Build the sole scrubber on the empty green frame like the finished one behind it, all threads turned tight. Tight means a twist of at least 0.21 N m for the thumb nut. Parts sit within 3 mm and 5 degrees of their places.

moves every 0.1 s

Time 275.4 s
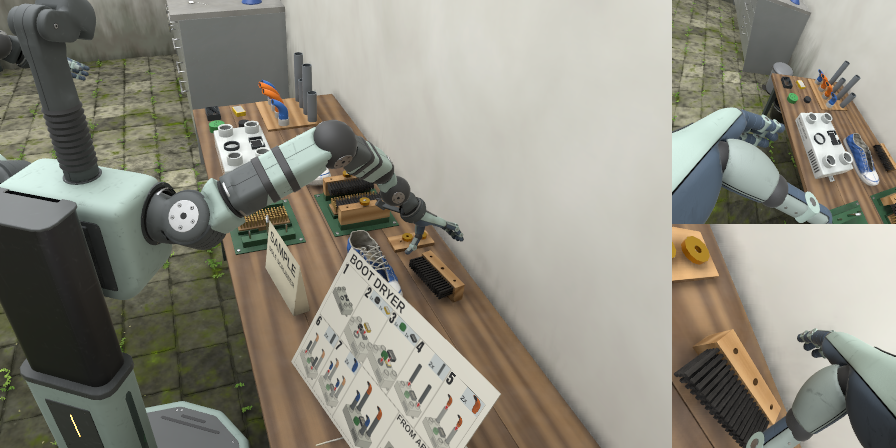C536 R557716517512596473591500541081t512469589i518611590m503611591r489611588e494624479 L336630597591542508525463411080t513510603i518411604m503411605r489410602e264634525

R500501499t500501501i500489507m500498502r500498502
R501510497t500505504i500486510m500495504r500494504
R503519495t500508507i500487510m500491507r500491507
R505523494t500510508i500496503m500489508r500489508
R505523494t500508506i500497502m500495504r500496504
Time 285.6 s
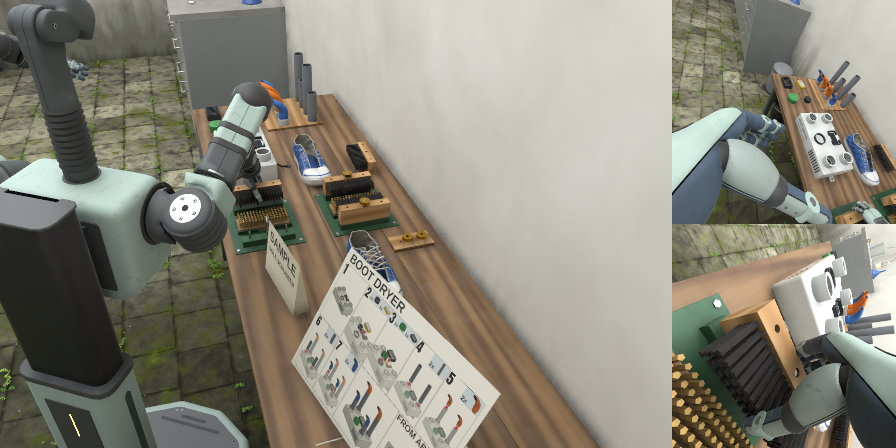C536 R440723593530595504471505596064t513501605i517579607m504577605r490577602e452623523 L336630597591542508525462411080t513510603i518411604m503411605r489410602e264634525

R501515498
R500511498
R500506498
Ri501491501r500494501
hold
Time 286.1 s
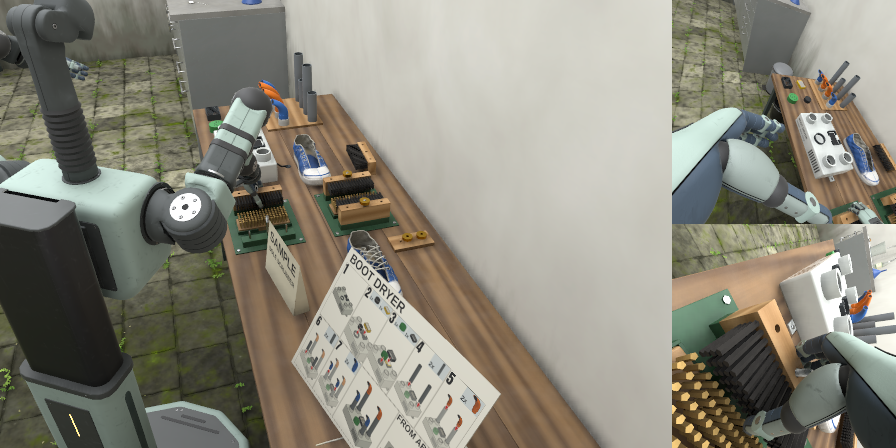C536 R440727593530595505471504596064t513501605i517579606m504577605r489577602e451626525 L336630597591542508525463411080t513510603i518411604m503411605r489410602e264634525

hold
Rt499525499i500493501m500491499r500494500
R501501498t500508501i500498501m500497500r500498500
R501500498t500499500i500501500m500501500r500501500
hold
R501499498i500499500m500501500r500501500
R501496498t500500501i500500501m500501500r500501500
R500486498t500498500i500502500m500503500r500504500
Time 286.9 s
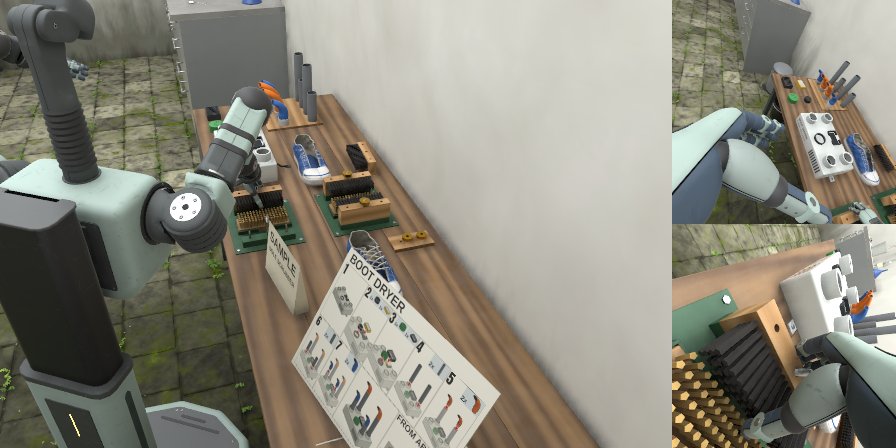C536 R440727593530595504471505596070t513498605i517581606m504579605r489578602e451626525 L336630597591542508525462411080t513510603i518411604m503411605r489410602e264634525

R501474498t500494499i500507498m500509500r500508500e503484492
R504463498t500490497i500513495m500513499r500513498e506478487
R509458496501501500500t500487495i500513493m500513496r500514496
R517463492502505501500t500488495i500512494m500510496r500512495
R527471489504509502500i500508495m500506496
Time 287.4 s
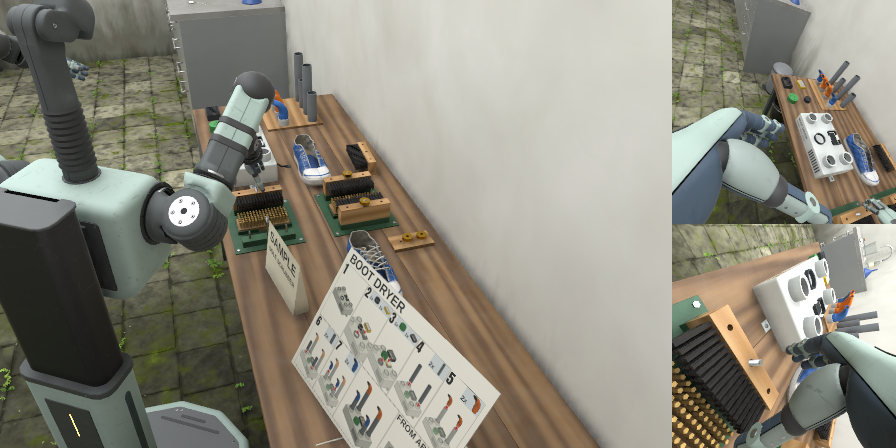C536 R443711592530595505472504596081t513487602i517593603m503593603r489593600e455614517 L336630597591541508525462411080t513510603i518411604m503411605r489410602e264634525

R534483486506512503500i501504497m500503498
R538492484507515504500i501502498
R539497483508517504500
R539499483508517504500i500502498
R539500484508517504500
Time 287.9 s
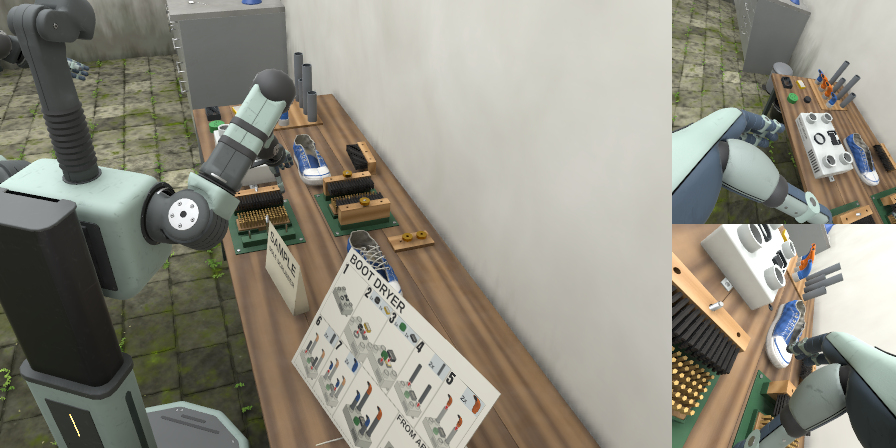C536 R463704583526596510501489599081t513481599i518594602m503597601r489598597e466610507 L336630597591542508525462411080t513510603i518411604m503411605r489410602e264634525

R539500484507517505500i500503497e524505485
R539500483507517505500i500503497e525506483
R540500483507517505500
R539500483507517505500
R539499483507517506500
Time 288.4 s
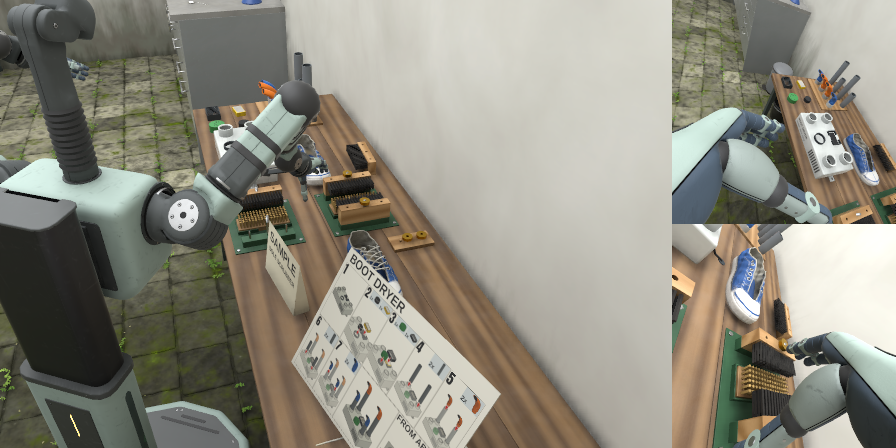C536 R484705575521597516534478592081t513481599i517594602m503597601r489598597e478612497 L336630597591542508525462411080t513510603i518411604m503411605r489410602e264634525

R539499483507517506500
R539500483506517506500
R539500483506517506500
R539499484506517506500
R538499484506516506500
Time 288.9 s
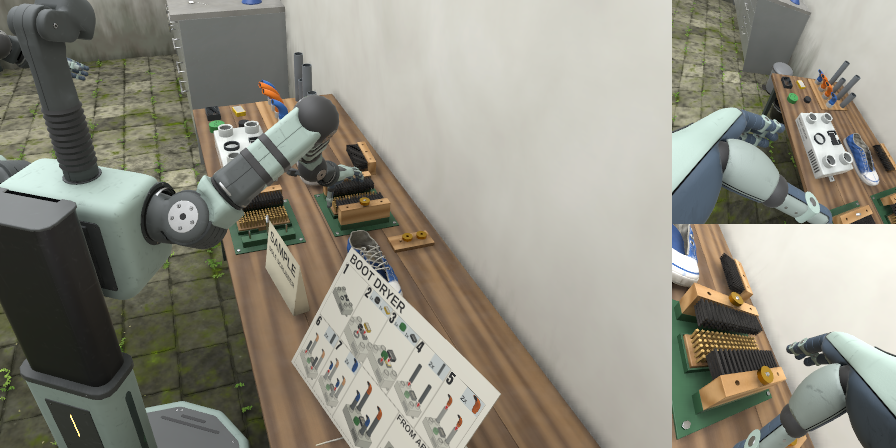C536 R504705566515596522563473573081t513481599i517594602m503597601r489598597e487616487 L336630597591542508525462411080t513510603i518411604m503411605r489410602e264634525

R538500484506516506500
R539500483505517507500e513510483
R538499483504516507500e512511484
R535499485504512505500
R531500487503508503500
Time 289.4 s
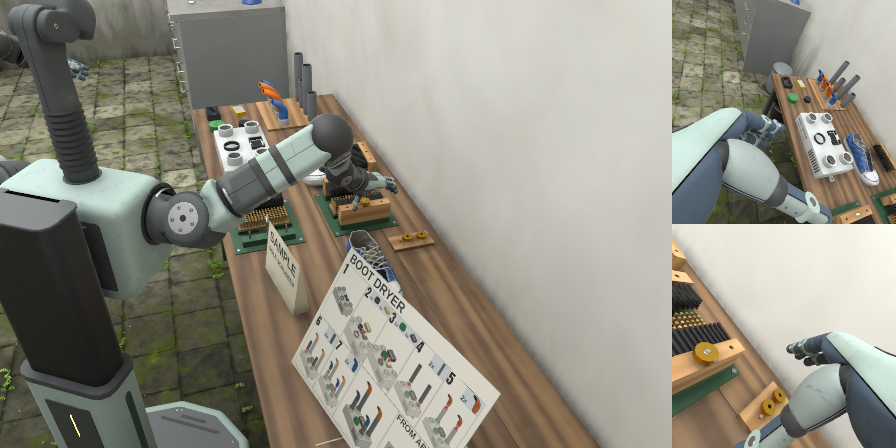C536 R524705557511596527583476550081t513481599i517594602m503597601r489598597e493621477 L336630597591542508525462411080t513510603i518411604m503411605r489410602e264634525

R518500492
R506499497
hold
hold
R499499499
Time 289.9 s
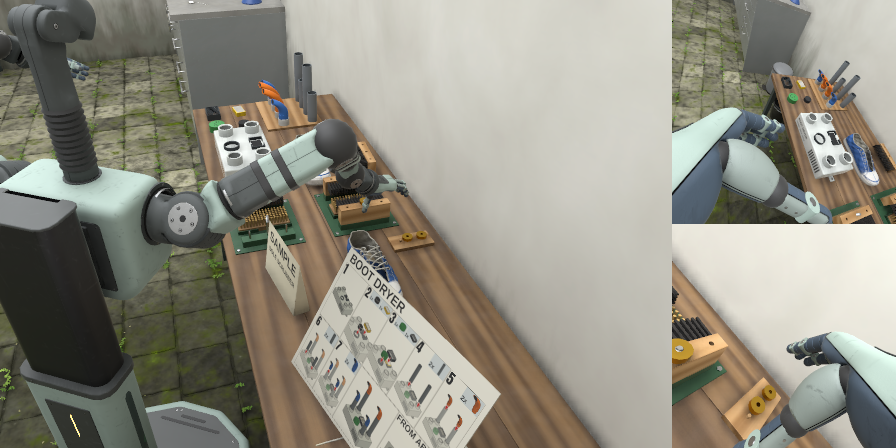C536 R529705555511595528585477547081t513481599i517595602m503597601r489598597e494622475 L336630597591542508525462411080t513510603i518411604m503411605r489410602e264634525

hold
R498499499i500502498
Ri500502498
R499499499i500502497
Ri500503497
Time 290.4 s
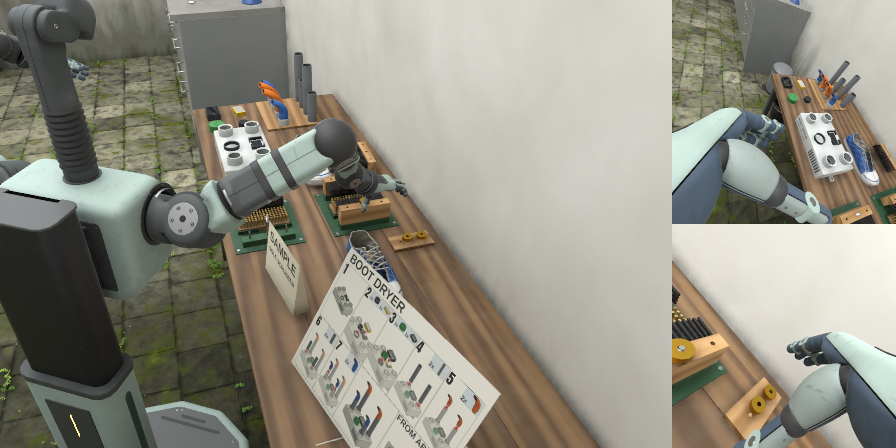C536 R528705555511595528585477547081t513481599i517595601m503597601r489598597e494621475 L336630597591542508525463411080t513510603i518411604m503411605r489410602e264634525

hold
hold
B504502502
B511506505
B520510508
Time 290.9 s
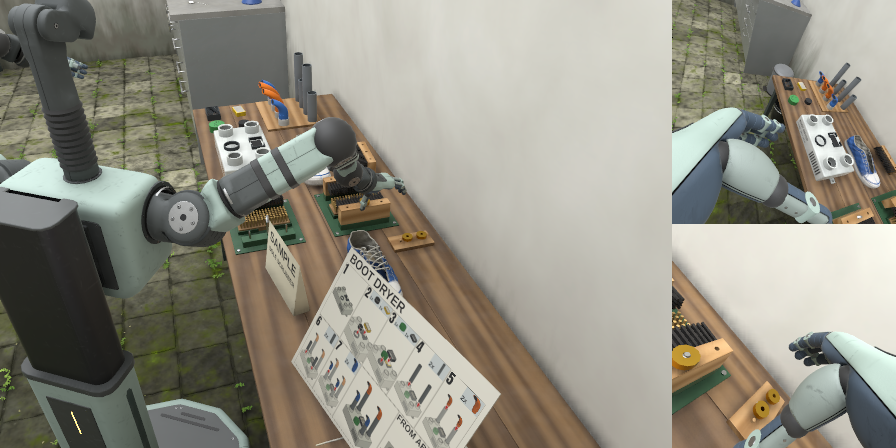C536 R528704558510595528585477547081t513481599i517597599m503597601r489598597e494622478 L335629597590542509526463411080t513510603i518411604m503411605r489410602e264634527

B528513511
B535517515
B541520518
B546523520
B550525521
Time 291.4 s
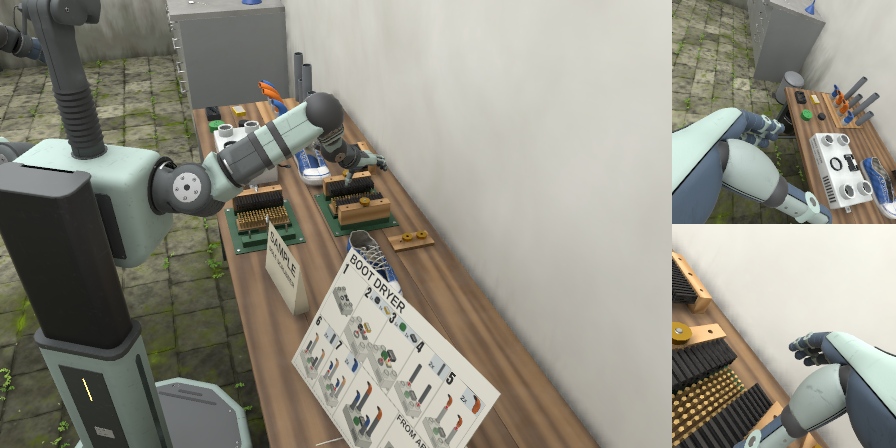C536 R518705589509595528582477552081t513481599i517597599m503597601r489598597e489622507 L324630617590542514531462413080t513510603i518411604m503411605r489410602e257634542

B553527523
B556528524
B557529524
B556529524
B555528524
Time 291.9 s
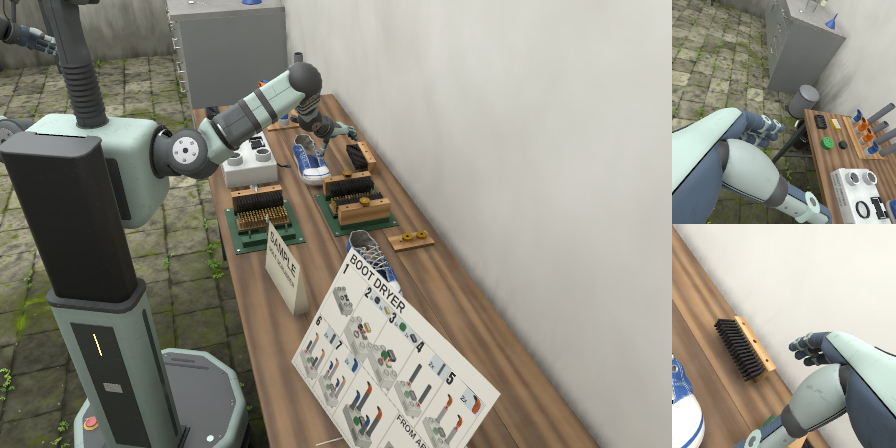C536 R500705634506596529577477559081t513481599i517597599m503597601r489598597e478622550 L303630646588542522539462416080t513510603i518411604m503411605r489410602e243634564

B553527523
B549525521
B544522519
B539519517
B533516514
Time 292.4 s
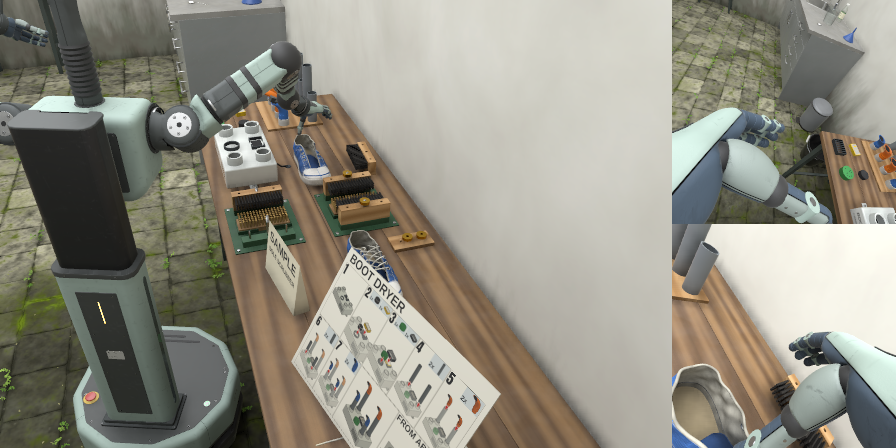C536 R479705674504595529572477566081t513481599i517597599m503597601r489598597e466621585 L282630670586542529545462419080t513510603i518411604m503411605r489410602e231634582

B526513511
B517509508
B509505504
hold
hold
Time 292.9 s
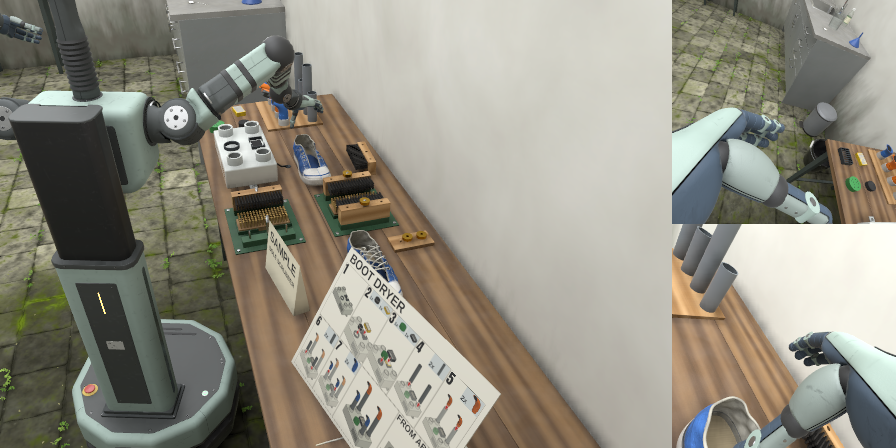C536 R474704683503595530571477567081t513481599i517597599m503597601r489598597e461621597 L277630674586541531547463420080t513510603i518411604m503411605r489410602e226634587

hold
hold
hold
hold
hold
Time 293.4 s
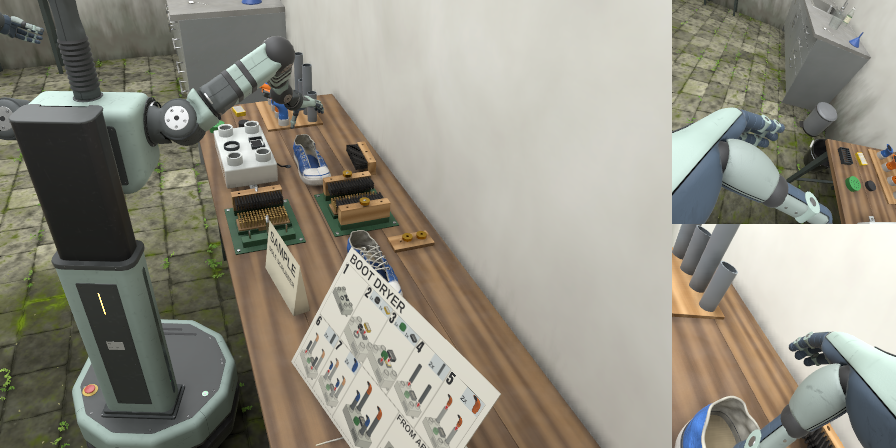C536 R474705683503595530571477567081t513481599i517597599m503597601r489598597e461622597 L277630675586542531547462420080t513510603i518411604m503411605r489410602e226634587

hold
hold
hold
R509500494500502501500
R520501488501505503500
